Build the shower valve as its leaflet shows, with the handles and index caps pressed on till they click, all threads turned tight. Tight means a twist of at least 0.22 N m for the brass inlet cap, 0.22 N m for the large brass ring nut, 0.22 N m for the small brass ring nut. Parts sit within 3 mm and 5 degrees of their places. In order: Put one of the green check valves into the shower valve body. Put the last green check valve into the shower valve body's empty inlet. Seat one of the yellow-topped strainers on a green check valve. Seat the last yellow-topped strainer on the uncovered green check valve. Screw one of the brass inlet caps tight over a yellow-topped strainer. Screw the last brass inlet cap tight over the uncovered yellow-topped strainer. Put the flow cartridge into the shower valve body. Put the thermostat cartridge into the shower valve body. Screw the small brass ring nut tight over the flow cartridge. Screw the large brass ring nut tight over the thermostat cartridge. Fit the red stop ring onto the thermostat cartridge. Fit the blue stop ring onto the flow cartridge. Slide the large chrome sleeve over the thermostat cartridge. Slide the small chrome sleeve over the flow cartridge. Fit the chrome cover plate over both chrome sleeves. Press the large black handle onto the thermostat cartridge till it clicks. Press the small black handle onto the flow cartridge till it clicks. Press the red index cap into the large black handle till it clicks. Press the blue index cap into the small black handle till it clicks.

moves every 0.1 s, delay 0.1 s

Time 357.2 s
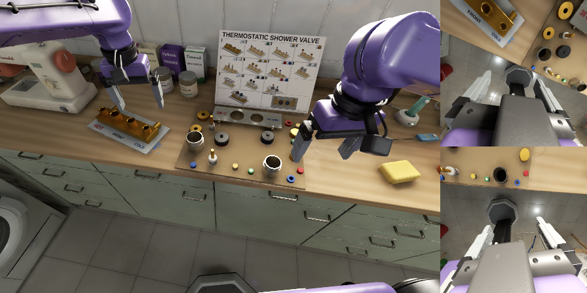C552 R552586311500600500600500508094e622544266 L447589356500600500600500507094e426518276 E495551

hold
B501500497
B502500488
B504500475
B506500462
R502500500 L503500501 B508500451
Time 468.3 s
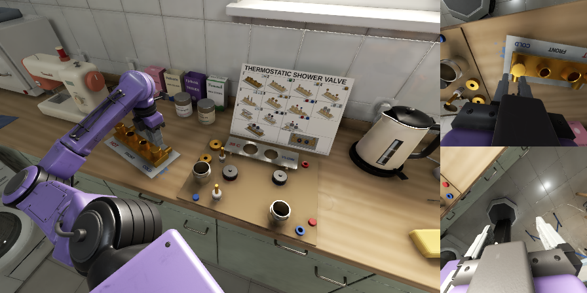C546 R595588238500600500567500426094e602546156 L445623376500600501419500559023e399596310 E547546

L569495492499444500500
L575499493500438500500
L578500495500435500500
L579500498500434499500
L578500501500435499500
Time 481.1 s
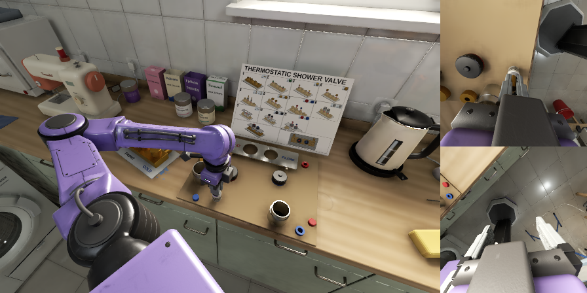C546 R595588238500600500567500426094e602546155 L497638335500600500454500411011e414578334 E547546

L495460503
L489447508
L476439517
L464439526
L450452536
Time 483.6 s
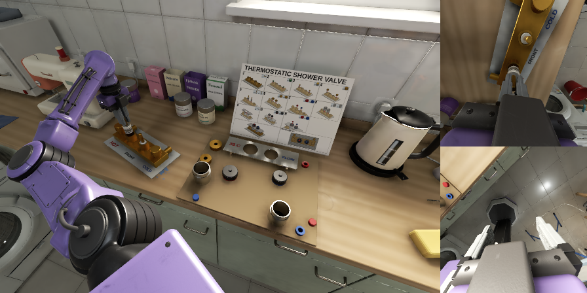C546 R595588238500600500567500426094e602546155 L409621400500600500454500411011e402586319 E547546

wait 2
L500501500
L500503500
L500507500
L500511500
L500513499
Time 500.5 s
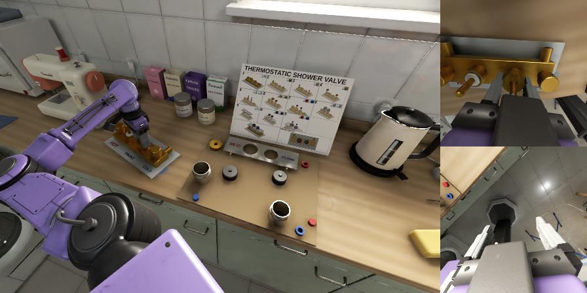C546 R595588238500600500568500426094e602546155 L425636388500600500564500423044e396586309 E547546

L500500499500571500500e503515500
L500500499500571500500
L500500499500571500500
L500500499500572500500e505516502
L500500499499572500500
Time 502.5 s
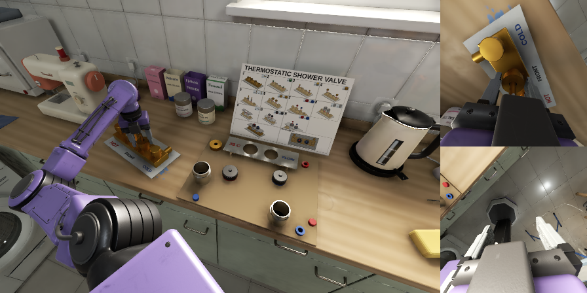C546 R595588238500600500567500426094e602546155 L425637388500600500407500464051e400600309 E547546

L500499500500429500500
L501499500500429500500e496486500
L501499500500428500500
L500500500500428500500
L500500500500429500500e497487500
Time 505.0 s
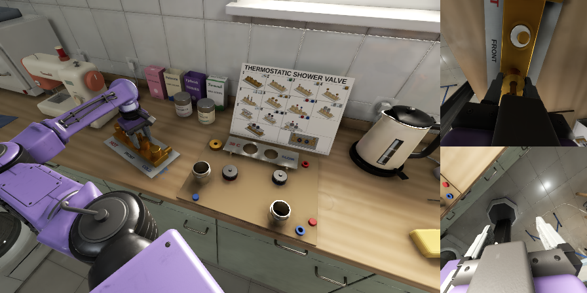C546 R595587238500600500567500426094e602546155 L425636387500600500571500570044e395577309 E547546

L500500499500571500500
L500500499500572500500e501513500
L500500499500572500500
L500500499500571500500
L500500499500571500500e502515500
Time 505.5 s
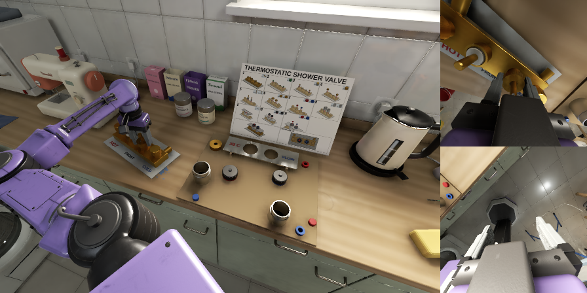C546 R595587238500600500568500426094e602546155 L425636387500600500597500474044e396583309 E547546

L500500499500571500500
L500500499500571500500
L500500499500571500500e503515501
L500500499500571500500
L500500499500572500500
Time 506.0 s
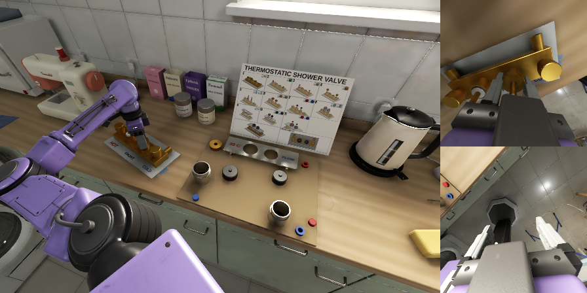C546 R595588238500600500568500426094e602546155 L425636387500600500527500404044e396589309 E547546

L500500499500572500500e504516500
L500500499500572500500
L500500499500571500500
L500500499500571500500e506516502
L500500499500571500500
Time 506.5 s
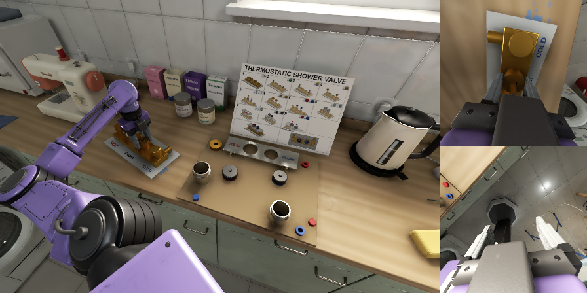C546 R595588238500600500568500426094e602546155 L425637387500600500431500428044e398595309 E547546

L500500499500571500500e507517502
L500500499500571500500
L500500499500571500500e509519503
L500500499500571500500
L500500499500564500500
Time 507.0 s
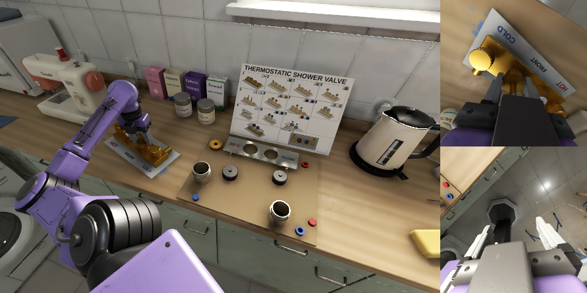C546 R595588238500600500568500426094e602546155 L425637387500600500403500523044e401602309 E547546

L500500499500526500500e504507501
L500500499500481500510
L500500499500446500507
L500500500500432500500e492484498
L500500500500429500500
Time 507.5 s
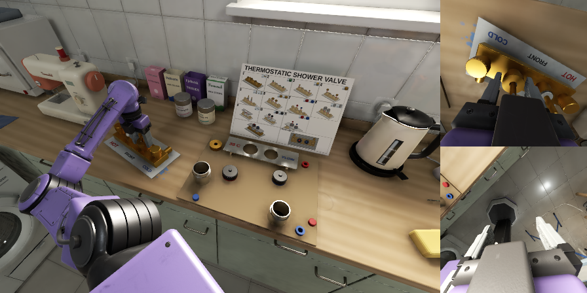C546 R595588238500600500568500426094e602546155 L425637387500600500403500525051e402604310 E547546

L500499501500429500500
L500499500500429500500e494484500
L500499500500429500500
L500500500500429500500
L501500500500429500500e496485501
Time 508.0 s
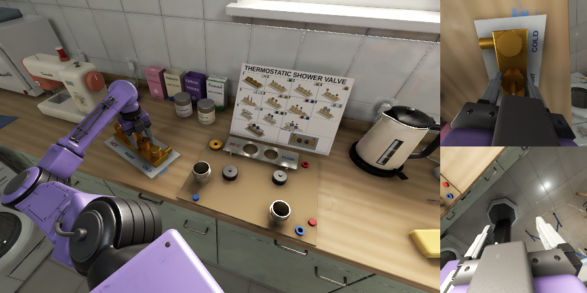C546 R595588238500600500568500426094e602546155 L425637387500600500429500430051e399597309 E547546

L501500500500429500500
L500500500500429500500
L500500500500428500500e497487500
L500500500500428500500
L500500500500429500500
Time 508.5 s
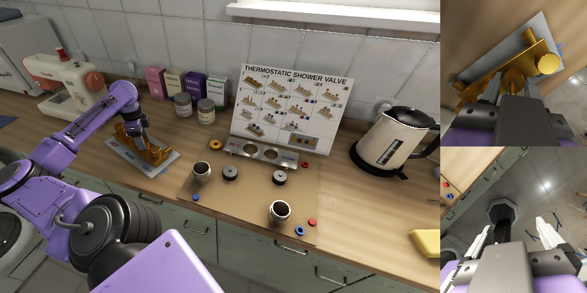C546 R595588238500600500567500426094e602546155 L425637388500600500525500403051e397590309 E547546

L500500500500429500500
L500499500500429500500
L500499500500429500500e498488499
L500500499500429500500
L500500500500429500500
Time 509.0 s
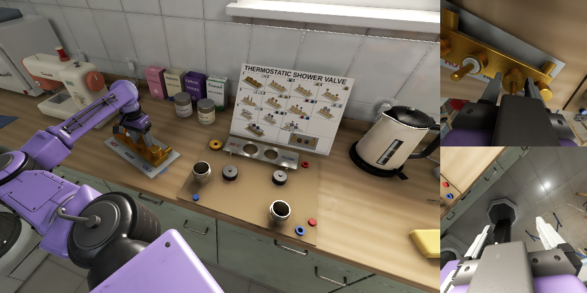C546 R595588238500600500568500426094e602546155 L425637388500600500596500472051e396584309 E547546

L500500500500429500500
L500500500500429500500e499489499
L500500500500429500500
L500500500500432499500
L500500500500452500500
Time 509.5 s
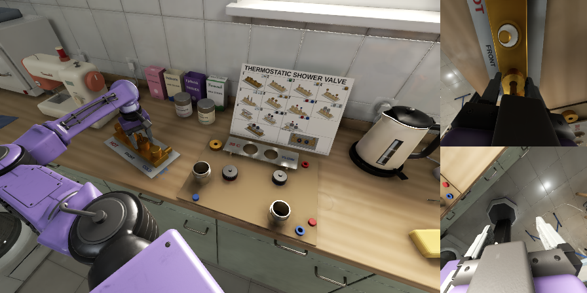C546 R595588238500600500568500426094e602546155 L425637388500600500573500568051e396579309 E547546

L500499500500474500500
hold
hold
hold
hold
L500500500500523500485
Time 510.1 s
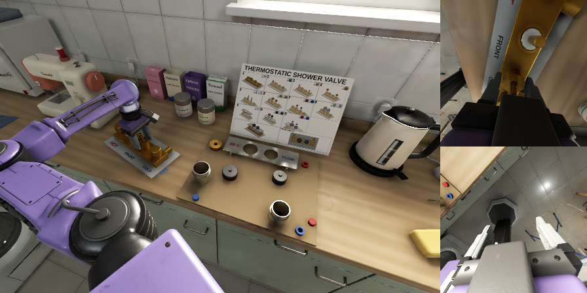C546 R595588238500600500568500426094e602546155 L425637388500600500547501588051e396576309 E547546

L500500500500546500500
L500500500500564500500
L500500499500569499500e500516498
L500500499500570499500
L500500499500571499500
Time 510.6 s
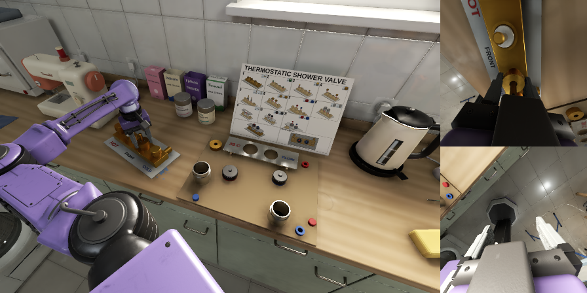C546 R595588238500600500567500426094e602546155 L425637388500600500589500545044e396579309 E547546

L500500500500571500500
L500500500500571500500
L500500500500571499500e502514501
L500500500500571499500
L500500499500570500500
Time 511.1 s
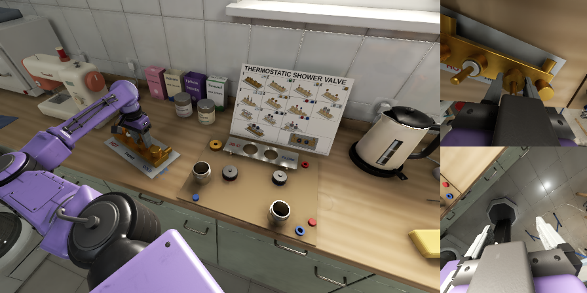C546 R595588238500600500568500426094e602546155 L425637388500600500585500447044e396585309 E547546

L500500499500570500500e503516500
L500500499500571500500
L500500499500571500500
L500500499500571500500e504515501
L500500499500571500500
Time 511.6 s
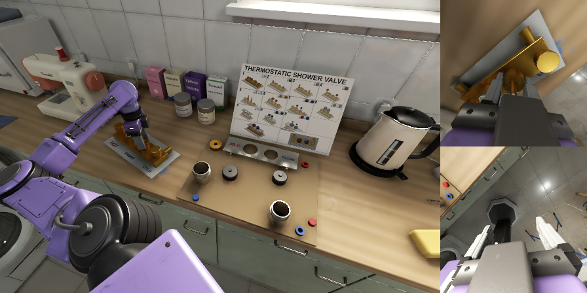C546 R595588238500600500567500426094e602546155 L425637387500600500498500400044e397591309 E547546

L500500499500571500500
L500500499500571500500e506516502
L500500499500570500500
L500500499500570500500
L500500499500570500500e507517502
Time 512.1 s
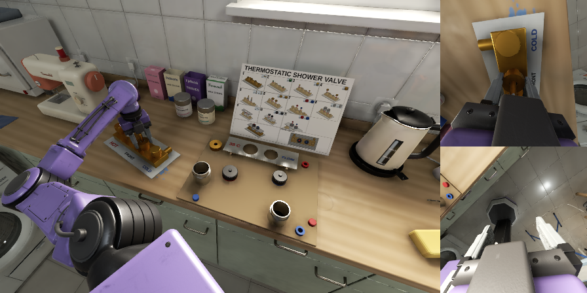C546 R595588238500600500567500426094e602546155 L425637387500600500413500450044e399598309 E547546

L500500499500569500500
L500500499500562500500
L500500499500552500500e507514502
L500500500500541500500
L500500500500532500500
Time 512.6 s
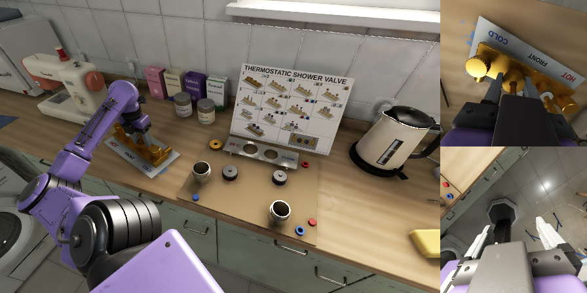C546 R595588238500600500567500426094e602546155 L425637387500600500408500540045e402604310 E547546

L501500500500523500500
L500500500500517500500
hold
L501500500500505500500
hold
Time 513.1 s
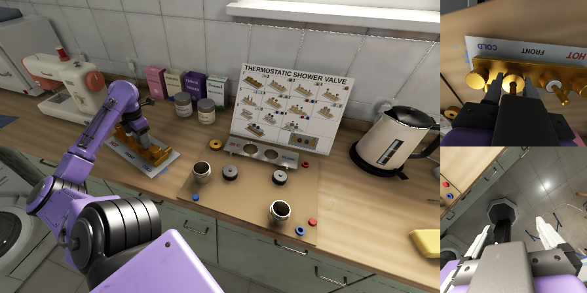C546 R595587238500600500567500426094e602546155 L425637388500600500427500568044e403606310 E547546

L500500500500501500490
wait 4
L501500500500509500500
L501500500500516500500
L501500500500519500500
L500500499500516500500e504506501
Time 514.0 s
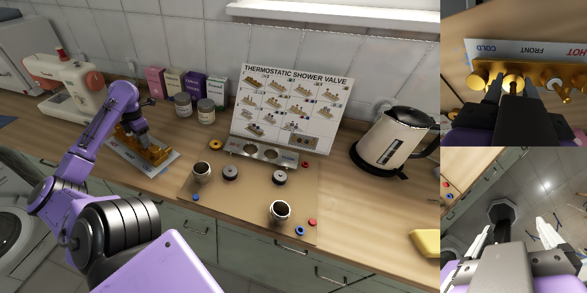C546 R595587238500600500567500426094e602546155 L425637388500600500431500573044e403606310 E547546

L500500499500510500500
hold
hold
L500500500500502500500
hold
hold
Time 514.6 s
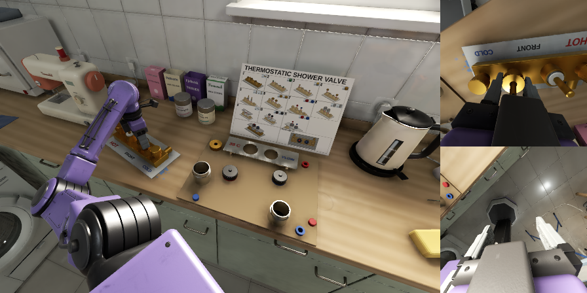C546 R595588238500600500568500426094e602546155 L425637388500600500442500581045e404608310 E547546

hold
L500500500500501500510
hold
hold
L500500500500501500500
hold
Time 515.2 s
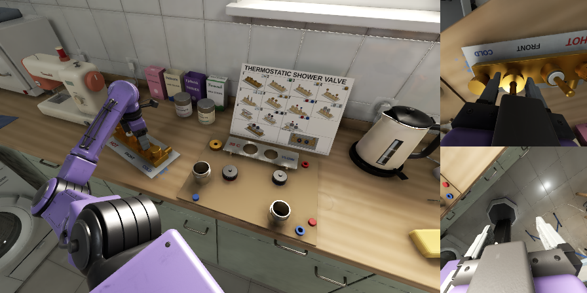C546 R595588238500600500567500426094e602546155 L425637388500600500442500582054e404608311 E547546

hold
L501490500
L501479500
L500463500
L501455499
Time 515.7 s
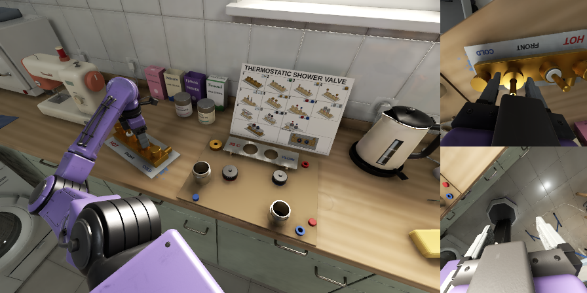C546 R595588238500600500567500426094e602546155 L425633388500600500443500582054e404606311 E547546

L503459498500497500500
L509472496500492500508
L519486493500481500500
L530495490499470500500
L543499486499457500500
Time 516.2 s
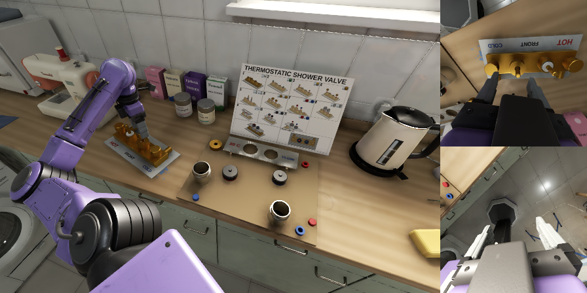C546 R595588238500600500567500426094e602546155 L429620386500600501433500574062e400596313 E547546

L553500483500447500500
L561499482500440500500
L564500482500437500500e505478516
L566500485500436499500
L567501489500436499500
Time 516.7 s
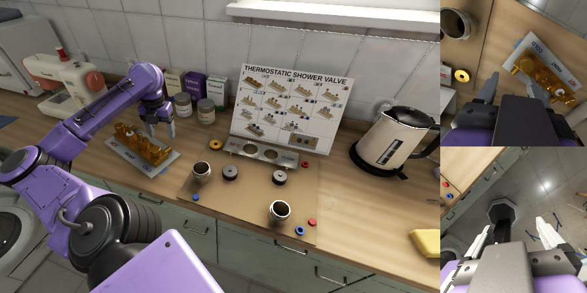C546 R595588238500600500568500426094e602546156 L452620379499600500400499504062e400587316 E547546

L567500495500435499500
L567500501500435499500
L566501511500435500500
L563504520500436500500
L554514531500439500500
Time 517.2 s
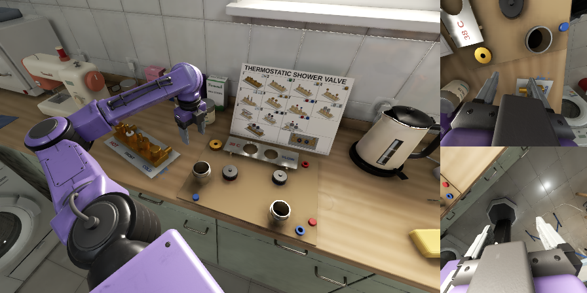C546 R595587238500600500568500426094e602546156 L480620379499600500438499422062e410578330 E547546

L544525538501443499500
L530536538501452499500
L519542533501463499500
L509538523501476500500
L503528514502487500500
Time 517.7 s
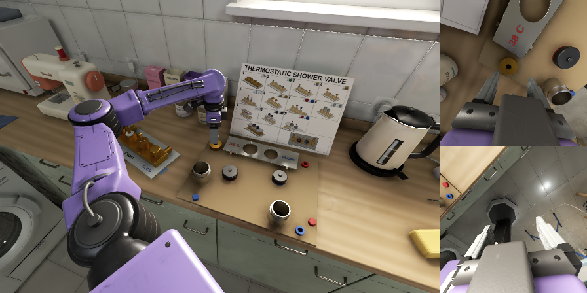C546 R595587238500600500568500426094e602546155 L495633392500600499505499400062e427575343 E547546

L501516506
hold
hold
L499500501
hold
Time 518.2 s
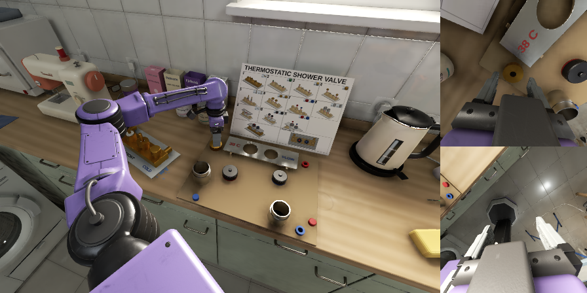C546 R595587238500600500567500426094e602546155 L496638395500600500513500401062e429575344 E547546

hold
L500501500
L500504500
L500513500
L500522501
L500526501
